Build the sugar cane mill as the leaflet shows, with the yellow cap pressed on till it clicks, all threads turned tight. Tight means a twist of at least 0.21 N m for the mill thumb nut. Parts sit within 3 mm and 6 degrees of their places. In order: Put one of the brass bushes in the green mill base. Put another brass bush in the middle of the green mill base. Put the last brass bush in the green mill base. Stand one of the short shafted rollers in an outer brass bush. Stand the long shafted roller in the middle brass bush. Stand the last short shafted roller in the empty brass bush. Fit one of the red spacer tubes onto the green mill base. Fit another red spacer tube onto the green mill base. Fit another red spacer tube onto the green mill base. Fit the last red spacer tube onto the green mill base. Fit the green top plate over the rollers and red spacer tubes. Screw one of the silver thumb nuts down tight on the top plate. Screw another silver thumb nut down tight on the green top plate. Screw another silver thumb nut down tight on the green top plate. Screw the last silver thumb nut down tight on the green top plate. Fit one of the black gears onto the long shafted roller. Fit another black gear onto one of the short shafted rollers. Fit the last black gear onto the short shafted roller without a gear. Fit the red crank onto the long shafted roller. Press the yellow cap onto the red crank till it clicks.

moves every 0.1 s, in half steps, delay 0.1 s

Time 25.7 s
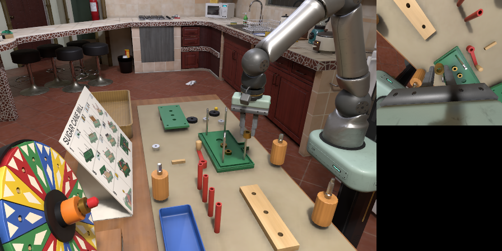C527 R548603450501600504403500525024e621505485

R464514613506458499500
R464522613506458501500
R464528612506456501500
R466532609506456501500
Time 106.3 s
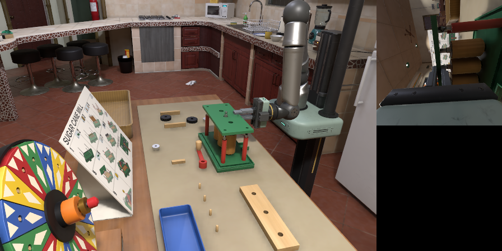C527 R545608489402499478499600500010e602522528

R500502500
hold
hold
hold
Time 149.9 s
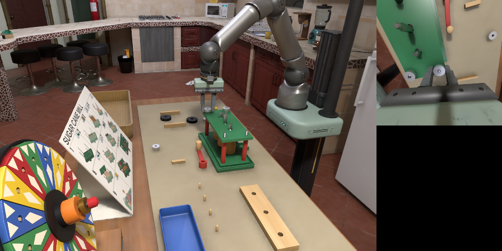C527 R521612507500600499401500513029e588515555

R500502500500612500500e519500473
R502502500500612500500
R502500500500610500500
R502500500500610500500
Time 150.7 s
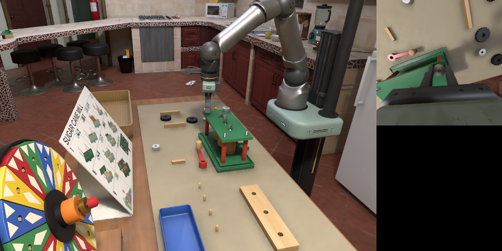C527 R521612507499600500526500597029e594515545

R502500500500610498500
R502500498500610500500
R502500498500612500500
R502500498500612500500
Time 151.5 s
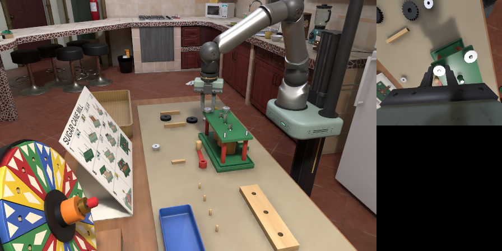C527 R521612507500600500595500470029e599518536

hold
R500500498500502500500
hold
hold
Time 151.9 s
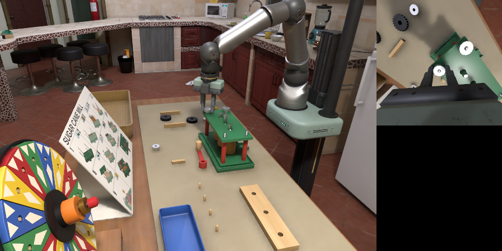C527 R521612507500600500590500457029e600518535

R500500498500498500510
R500500498500498500508
hold
hold
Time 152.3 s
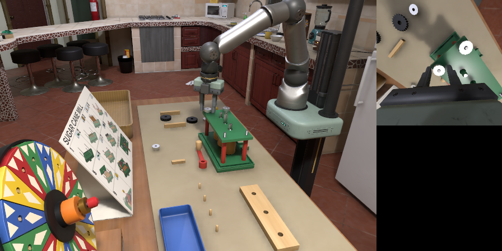C527 R521612507500600500591500458037e600518535

R500500500500496500500
R500500500500472500500
R500500502500444500500
R500500502500418500500
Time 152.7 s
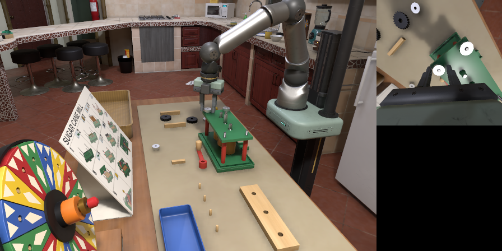C527 R521612507500600500596500472037e599518537

R500500500500400500500
R500500500500392500500e488494518
R500500500500390500500
R500500498500390500500
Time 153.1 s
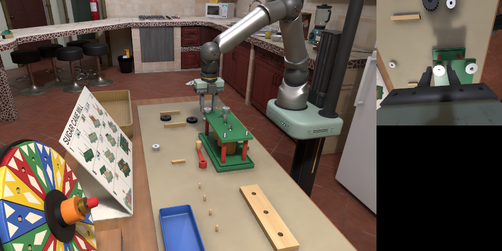C527 R521612507499600500589500545037e596516541

R498500500500392500500
R500500500500392498500
R500500500500390498500
R500500500500390500500
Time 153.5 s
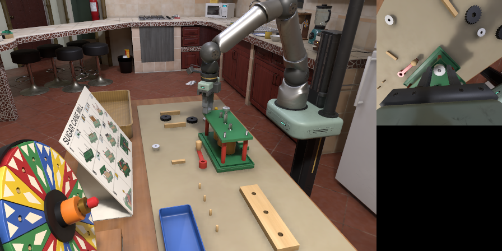C527 R521612507500600500526500596037e593515546

R500500500500390500500
R500500500500392500500
R500500500500392500500
R502500500500390500500
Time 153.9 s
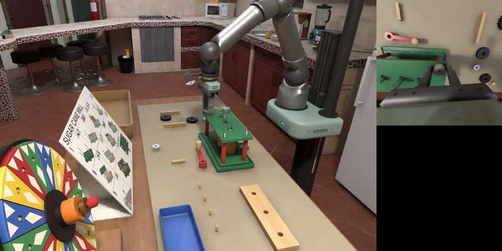C527 R521612507500600500446500584037e590515551

R500500500500390500500
R500502500500392500500
R500500500500392500500
R500500500500390500500
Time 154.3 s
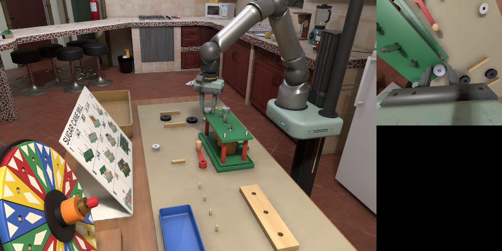C527 R521612507500600500401500517037e587515556

R500500500500390500500
R500500500500390500500e490502515
R500500500500394500500
R500500500500406500500
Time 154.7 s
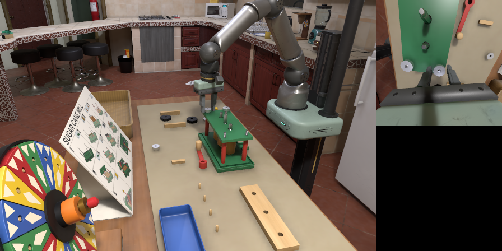C527 R521612507500600500421500438037e584516559

R500500500500422500494
R500500500500454500500
R500500500500486500494
hold
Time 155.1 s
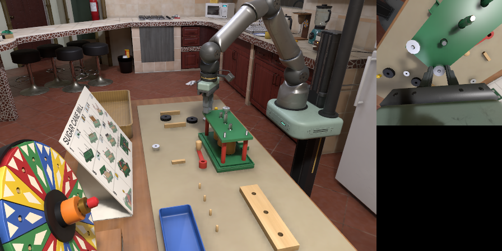C527 R521612507500600500458500409029e583516561

R500500500500506500500
R500500500500528500500
R500500500500556500494
R500500500500584500500
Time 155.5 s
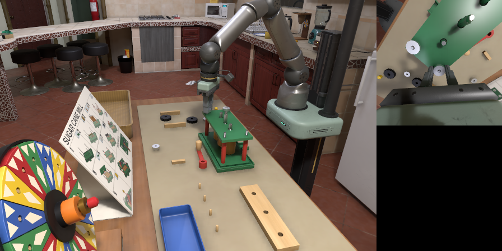C527 R521612507500600500445500416029e584516560

R500500500500602500500
R500500500500608500500
R500500500500610500500
R500500500500610500500
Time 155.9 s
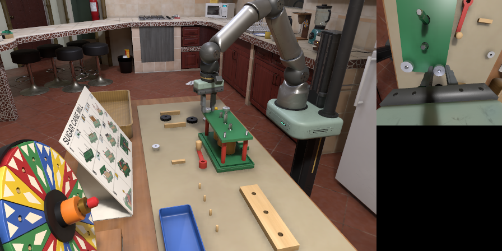C527 R521612507500600500402500478029e586515556

R500500500500612500500
R500500500500612500500
R500500500500610500500
R502500500500610500500
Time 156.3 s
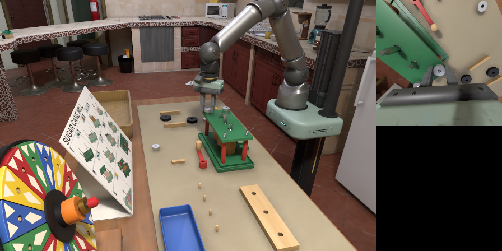C527 R521612507500600500419500559029e589515552

R502500500500610500500
R502500500500610500500
R502500500500610500500
R502500500500612500500e517504472
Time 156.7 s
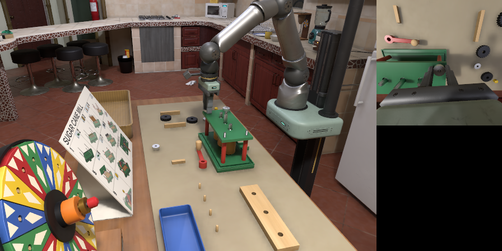C527 R521612507500600500490500599029e592515548

R502500500500612500500
R502500500500610500500
R502500500500610500500
R502500498500610500500
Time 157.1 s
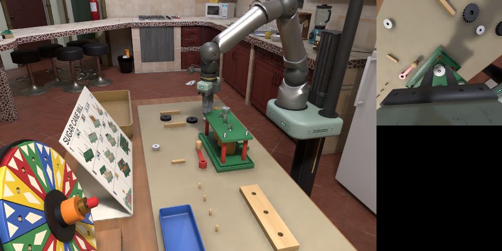C527 R521612507499600500568500574029e596516542

R502500498500610500500
R502500498500610500500
R502500498500610500500
R502500498500612500500
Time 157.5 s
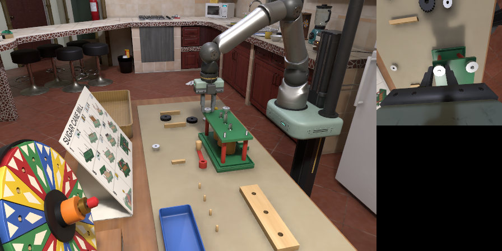C527 R521612507500600500600500499029e599517537

R502500498500610500500
R500500498500596500500
R500500498500578500500
R500500498500546500500
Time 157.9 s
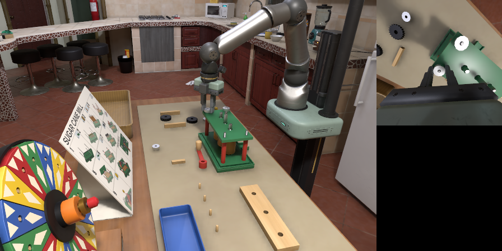C527 R521612507500600500571500430029e601519532

hold
hold
R500500498500498500510
R500500498500498500508
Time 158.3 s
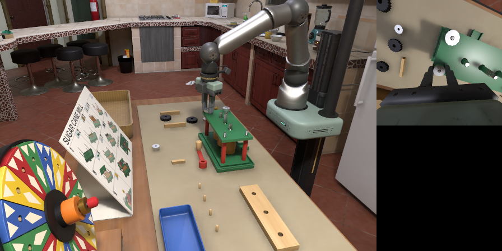C527 R521612507500600500561500421032e601520531

R500500500500494500500
R500500502500472500500
R500500500500446500500
R498500500500418500500
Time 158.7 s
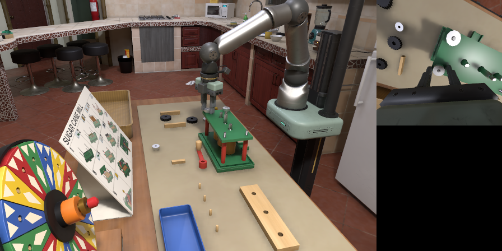C527 R521612507500600500572500431037e601519533

R498500500500400500500
R500500502500394500500
R500500500500392500500
R500500500500392500500
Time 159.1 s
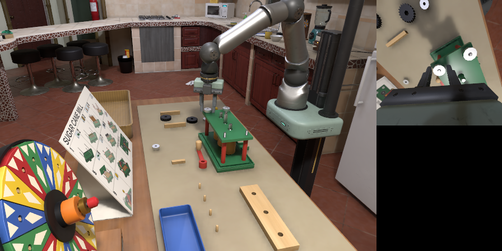C527 R521612507500600500600500498037e598517539

R500500500500392500500
R500500500500392498500
R500500500500392498500e488498516
R500500500500392500500
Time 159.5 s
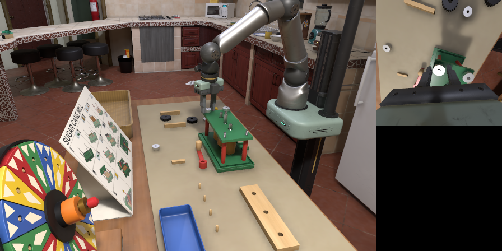C527 R521612507500600500569500573037e595516543

R502500500500392500500
R498500500500392500500
R498500500500392500500
R500500500500392500500
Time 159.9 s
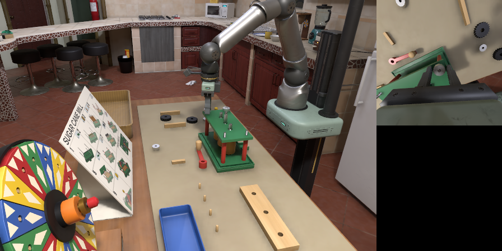C527 R521612507499600500493500600037e592515548

R500500500500392500500
R500500500500392500500
R500500500500392500500
R500500500500392500500
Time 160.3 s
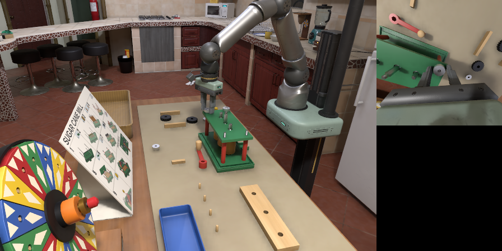C527 R521612507499600500422500563037e589515553

R500500500500392500500
R502502500500392500500
R500502500500392500500
R500500500500392500500
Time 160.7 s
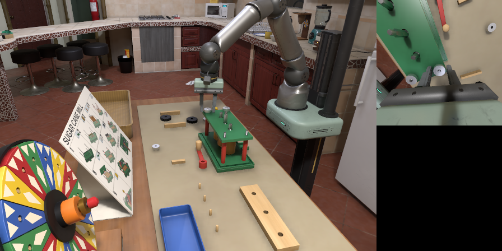C527 R521613507500600499401500485037e586515557

R500498500500392500500
R500500500500392500500
R500500500500394500500
R500500500500406500500
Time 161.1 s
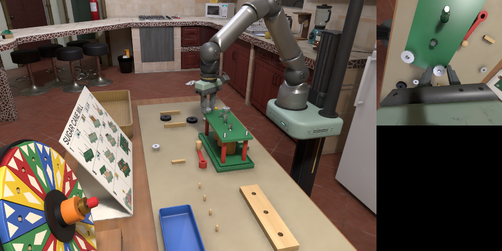C527 R521613507500600500444500417037e582516562

R500500500500424500494e495502509
R500500500500454500500
hold
R500500500500498500494
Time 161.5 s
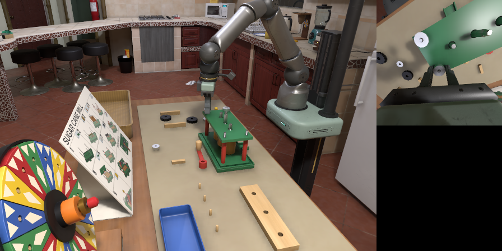C527 R521612507500600500488500401031e581517563

hold
hold
R500500500500506500500
R500500500500528500494
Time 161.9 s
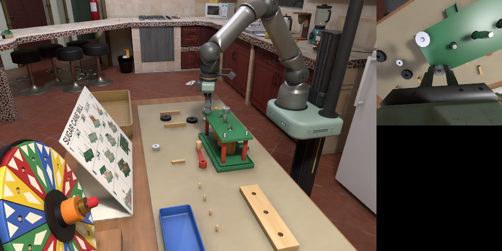C527 R521612507500600500487500401029e582516563

R500500500500556500500
R500500500500582500500
R500500500500600500500
R500500500500608500500
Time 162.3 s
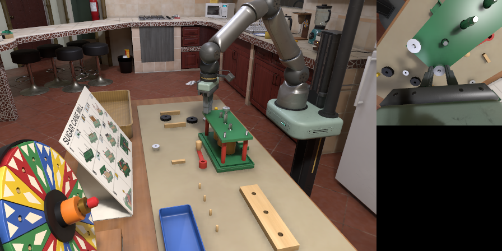C527 R521612507500600500434500425029e584516560

R500500500500610500500
R500500500500610500500
R500500500500610500500
R500500500500610500500
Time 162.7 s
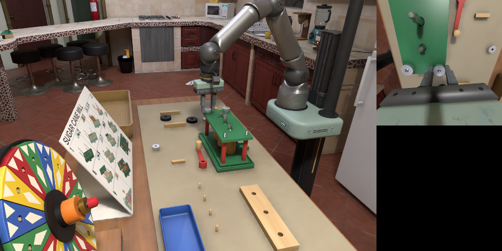C527 R521612507500600499401500488029e587515556

R500500500502610500500
R500500500502608500500
R500500500500608500500
R502500500500610500500
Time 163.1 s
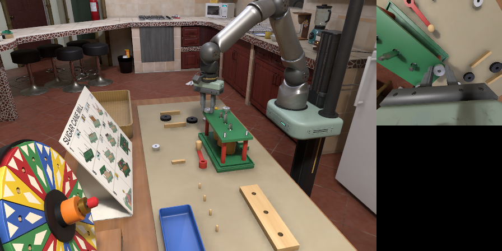C527 R521612507500600500425500566029e590515551

R502500500500610500500
R502500500500610500500
R502500500500610500500
R502500500500610500500
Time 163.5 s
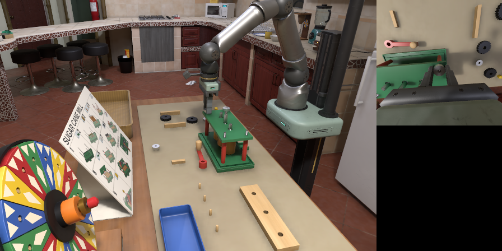C527 R521613507500600500499500600029e593515547

R502500500500608500500
R502500500500608500500
R502500500500610500500e516506470
R502500500500610500500
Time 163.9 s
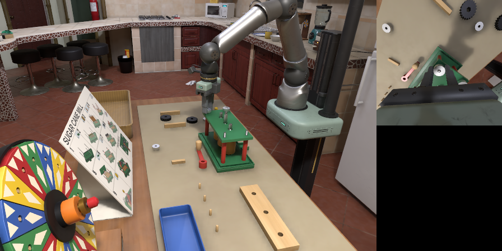C527 R521613507500600500573500568029e596516542

R502500498500608500500
R502500498500608500500
R502500498500610500500
R502500498500610500500
